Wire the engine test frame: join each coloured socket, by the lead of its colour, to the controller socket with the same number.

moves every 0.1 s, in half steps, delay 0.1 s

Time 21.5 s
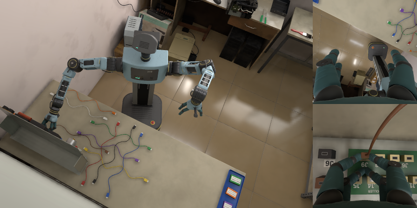C562 R335911394465550420592503461010t519487629i519514630m481504630r481496630e384852501 L582816398500600500400500502112t519566631i519434631m481434631r481566631e608790464

hold
R499498494
R497500490498498501500
R494500485497498502500
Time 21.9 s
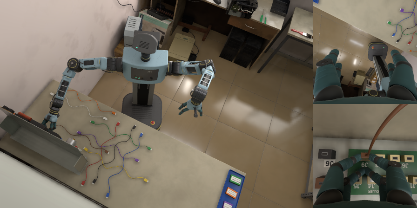C562 R335911394465550421592503461010t519487629i519514630m481504630r481496630e384852501 L582816398500600500400500502112t519566631i519434631m481434631r481566631e608790464

R491500484
R491500484497498502500
Rt500535475i500452455
R494498490
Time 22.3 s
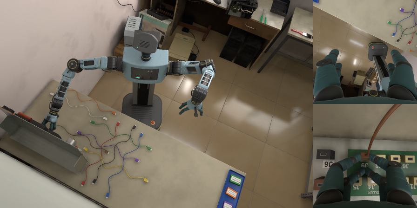C562 R334911394466549420593503462010t519487629i519514629m481504630r481496630e383851498 L583816399500600500400500502112t519566631i519434631m481434631r481566631e608790464

hold
hold
hold
R495496487
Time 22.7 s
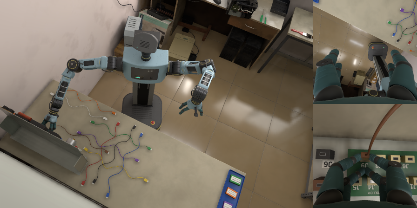C562 R334911393466549420593503463010t519488629i519514629m481504630r481496630e383850498 L583816399500600500400500502112t519566631i519434631m481434631r481566631e608790464

R493496483
R493494483
hold
hold
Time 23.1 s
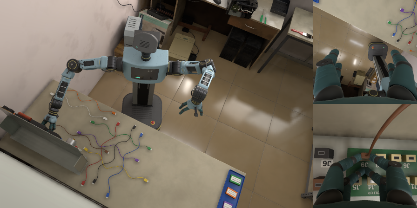C562 R334911392466549420593503463010t520488628i519515630m481504630r481496630e383849497 L583816399500600500400500502112t519566631i519434631m481434631r481566631e608790464

hold
R500500496t499528483i500457467m500460463r500540463
R502500499500502500500t499511495i500480491m500482489r500518489
R504498502t500499500i500501500m500501500r500499500
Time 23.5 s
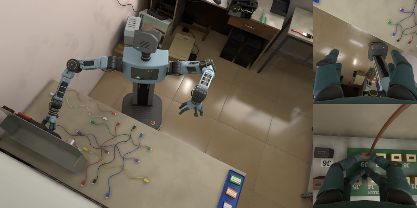C562 R334911392466549420593503463011t520488628i519515630m481505630r481495630e383849497 L583816399500600500400500502112t519566631i519434631m481434631r481566631e608790464

R504498502t500498500i500503500m500503500r500497500
R504498502t500497500i500504500m500503500r500497500
hold
Ri500500499
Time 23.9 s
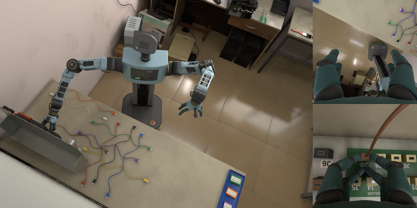C562 R334911392466550420592503462018t520484629i519518630m481508630r481492630e383850498 L582816398500600500400500502112t519566631i519434631m481434631r481566631e608790464

R507496508i500497500
R515494522499502498500t500501500
R524492542498502497500t500496500i500502500m500509500r500491500
R538484571501506493500t500492502i500504501m500513501r500487501e523538593
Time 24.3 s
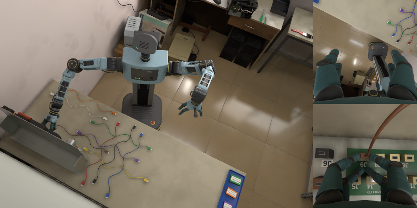C562 R336911394465550420592502461018t520483629i519517630m481509630r481491630e384851500 L582816398500600500400500502112t519566631i519434631m481434631r481566631e608790464

R549472599503512494500t499492502i500505501e545562624
R559460621509520492500t499498502m500507501r500493501e575594637
R569456631512524493500e601610626
R591468621514526492500m500502500r500498500e606598603
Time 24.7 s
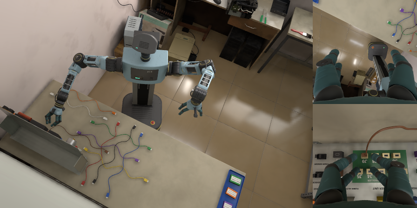C562 R343907410462554425589500454029t519476631i519521631m481521631r481479631e390860519 L582816398500600500400500502112t519566631i519434631m481434631r481566631e608790464

R615484598516528491500e598576576
R638502562515528489500
R653510531514530488500
R657516510514528488500
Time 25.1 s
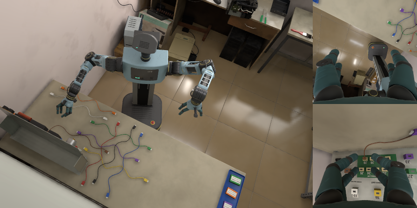C562 R362904427453562437580501441028t519478631i519522631m481522631r481478631e406875534 L582816398500600500400500502112t519566631i519434631m481434631r481566631e608790464

R652516501511528487500
R627514497510522490500
R596510499507516492500
R557506500
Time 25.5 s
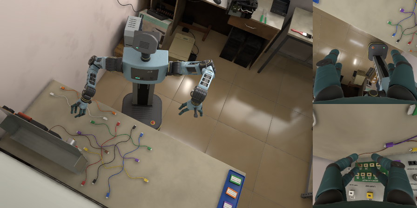C562 R385907428448569449570501429028t519478631i519522631m481522631r481478631e411882532 L582816398500600500400500502112t519566631i519434631m481434631r481566631e608790464

hold
R511500499501500497500
hold
hold
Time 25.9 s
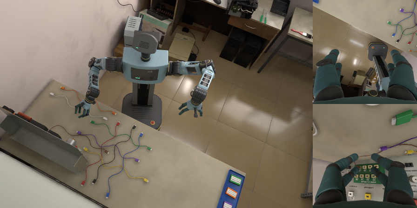C562 R390908428448570451569500427028t519478631i519522631m481522631r481478631e412884529 L582816398500600500400500502112t519566631i519434631m481434631r481566631e608790464

hold
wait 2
R501502502
hold
hold
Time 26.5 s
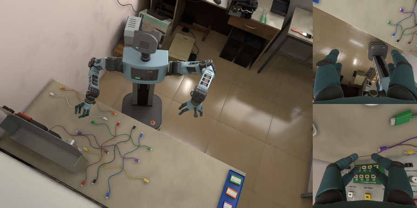C562 R390908428448571452569500427028t519478631i519522631m481522631r481478631e411884529 L582816398500600500400500502112t519566631i519434631m481434631r481566631e608790464

hold
hold
B499499504
B497497516
B494493534
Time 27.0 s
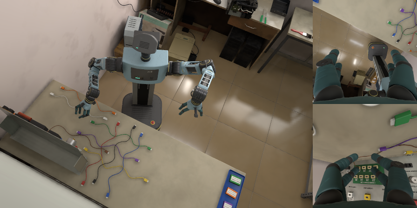C562 R391908427449571451569500428028t519478631i519522631m481522631r481478631e411884529 L583816399500600500400500502112t519566631i519434631m481434631r481566631e608790464

R499498503 B491490550
B489487562
B488486568
B488486568
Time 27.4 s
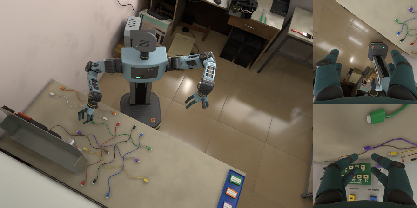C562 R401908414457571444579500439028t519478631i519522631m481522631r481478631e407884519 L595816415500600500401500487112t519566631i519434631m481434631r481566631e610790481

B489487563
B491489553
B494492539
B497496521
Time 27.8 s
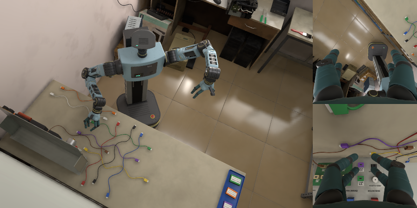C562 R414908401467571437588500453028t519478631i519522631m481522631r481478631e402885505 L605816435500600500405500470112t519566631i519434631m481434631r481566631e609790504

hold
hold
hold
hold
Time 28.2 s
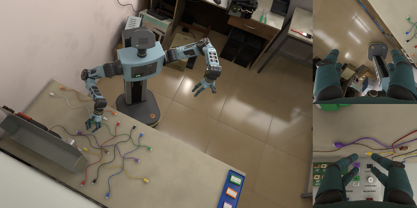C562 R416908399468571437590500455028t519478631i519522631m481522631r481478631e401885501 L607816437500600500405500468112t519566631i519434631m481434631r481566631e608790508

hold
hold
hold
R499500498
R496500481
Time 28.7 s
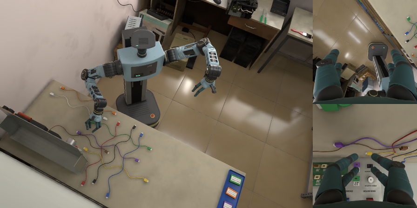C562 R416908399468571437590500455028t519478631i519522631m481522631r481478631e401885502 L607816437500600500405500468112t519566631i519434631m481434631r481566631e608790508

R492502458
R488504426
R485506405
R486504407
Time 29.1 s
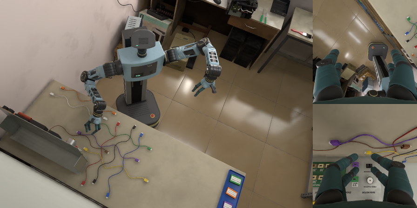C562 R416909393468571437589500455028t519478631i519522631m481522631r481478631e400885495 L607816438500600500405500468112t519566631i519434631m481434631r481566631e608790508

R488502426
R491498457
hold
hold
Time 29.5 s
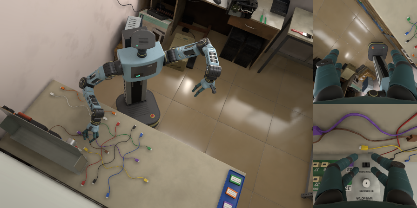C562 R414910379468571437589500455028t519478631i519522631m481522631r481478631e400886482 L607816437500600500405500468112t519566631i519434631m481434631r481566631e608790508

hold
hold
hold
Rt500510501i500499503m500497502r500503502
Rt500524501i500495506m500496506r500505505
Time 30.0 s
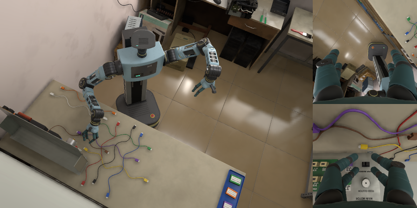C562 R413909379468571437590500455028t519478631i519522631m481522631r481478631e400886482 L607816437500600500405500468112t519566631i519434631m481434631r481566631e608790508

Rt500541495i500492508m500493508r500505508
Rt500547486i500489506m500491506r500511506
Ri500492503r500509503
Rt500522487
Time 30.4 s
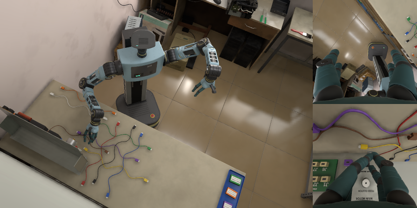C562 R413909379468571437590500455000t519515631i519525641m481515639r481485639e400886482 L607816437500600500405500468112t519566631i519434631m481434631r481566631e608790508

Rt500513491i500492500m500496500
Rt498506495i500485498m500497498r500501498
Rt492499498i500483490m500498491r500501490
Rt487487502i500481477m500501477r500501478
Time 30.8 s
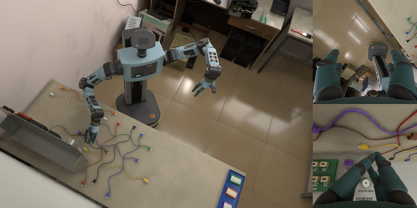C562 R413909379468571437590500455000t517517630i519528641m481510638r481490638e400886482 L607816437500600500405500468112t519566631i519434631m481434631r481566631e608790508

Rt486485501i500487468m500502472r500497471
Rt492489500i500493475m500501475r500495476
Rt495491500i500500485m500504485
Rt497496500i500501492r500499494
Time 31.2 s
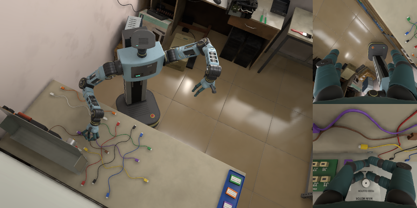C562 R413909379468571437590500455000t503503631i519514613m481510610r481489610e400886482 L607816437500600500405500468112t519566631i519434631m481434631r481566631e608790508

Rt499499500i500500495m500503497r500499497
R500502500
R494512490t499501500i500499498
R485528474t499501500
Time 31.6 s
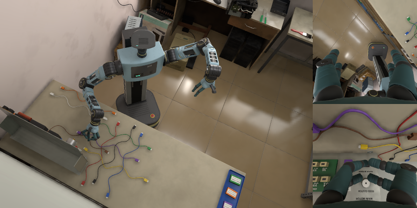C562 R413910378468571437590500455000t502501631i519514607m481513606r481488606e400886482 L607816437500600500405500468112t519566631i519434631m481434631r481566631e608790508

R474548455t499501501i500499499
R467560441t499500501i500499499
R465554437
R468538444t500499500
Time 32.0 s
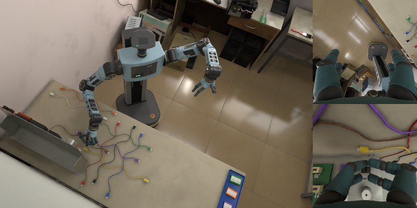C562 R409918370468571437589500455000t501501632i519513606m481513606r481487606e401886478 L607816437500600500405500468112t519566631i519434631m481434631r481566631e608790508

R476524458
R484518472
R491518484
R497520495
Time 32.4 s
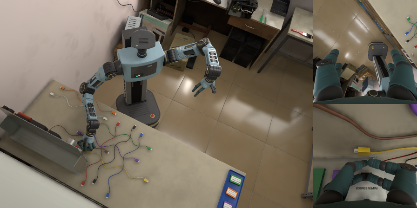C562 R405923363468571437589500455000t501500632i519513606m481513606r481487606e402886472 L607816437500600500405500468112t519566631i519434631m481434631r481566631e608790508

R500522500
R504522502
R513514502
R527506503
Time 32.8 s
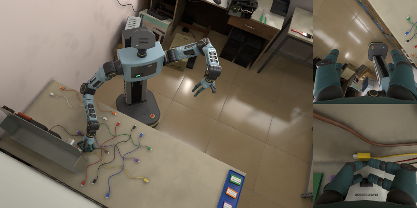C562 R405926362468571437589500455000t501500632i519513606m481513606r481487606e403887472 L607816437500600500405500468112t519566631i519434631m481434631r481566631e608790508

R540506505
R549506505t500501500
R549504505
R551504505
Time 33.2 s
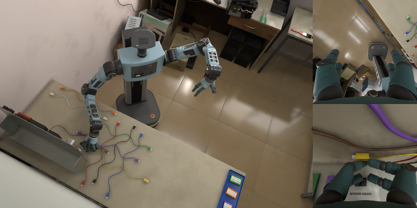C562 R411926363468570437589500455000t501500632i519513606m481513606r481487606e405889471 L607816438500600500405500468112t519566631i519434631m481434631r481566631e608790508

R551504505t500502500
R551504505
R550504504
R550504504
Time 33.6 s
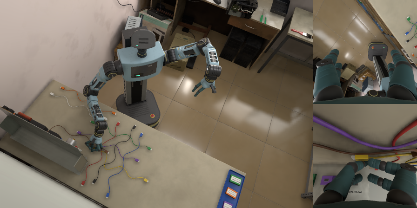C562 R420926364468570437590500455000t501501633i519513606m481513606r481487606e408891470 L607816438500600500405500468112t519566631i519434631m481434631r481566631e608790508

R547504506t501501499
R541500504t501501499
R527484503t501499500
R514462501
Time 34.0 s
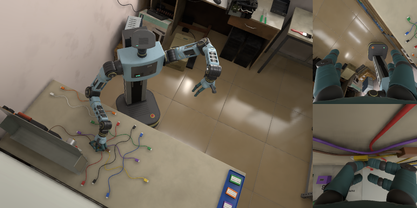C562 R427926364468571437589500455000t501502632i519513606m481513606r481487606e412893468 L607816438500600500405500468112t519566631i519434631m481434631r481566631e608790508

R509430511
R512410525
R515412535
R517430534t499500500
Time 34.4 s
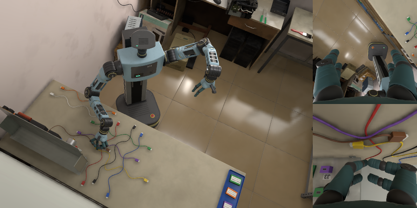C562 R430915366469571437590500456000t502500632i519513606m481513606r481487606e411892467 L607816437500600500405500468112t519566631i519434631m481434631r481566631e608790508

R511458524500500500500
R505480513
hold
hold
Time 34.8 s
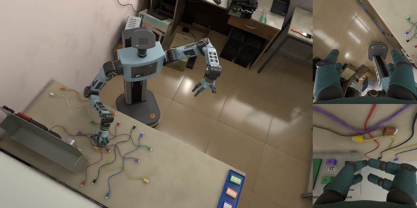C562 R431908370469571437590500456000t501500632i519513606m481513606r481487606e410891467 L607816437500600500405500468112t519566631i519434631m481434631r481566631e608790508

hold
hold
Rt503490503i500505508m500505508r500495508
Rt506470506i500521521m500521521r500479521
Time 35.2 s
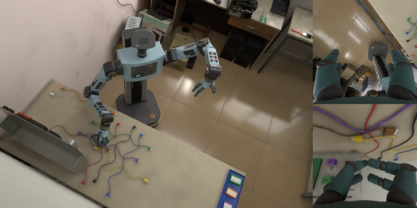C562 R431908370469571437590500456000t501500633i519513606m481513606r481487606e409891467 L607816437500600500405500468112t519566631i519434631m481434631r481566631e608790508

Rt513449503i500541525m500540525r500459525
Rt514448496i500546517m500546517r500454517
Rt510463493
Rt505482494i500518499m500518499r500482499
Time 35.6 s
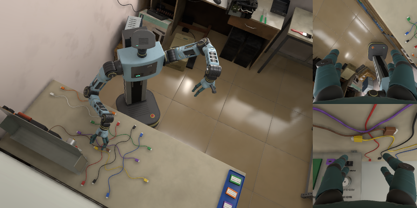C562 R431908370469571437590500456093t515445635i519555633m481555633r481445632e409891467 L607816437500600500405500468112t519566631i519434631m481434631r481566631e608790508

Rr500493499
Rt501498499
R502498503t501505500i500495500m500495500r500506500
R509490520t501512500i500488500m500488500r500512500
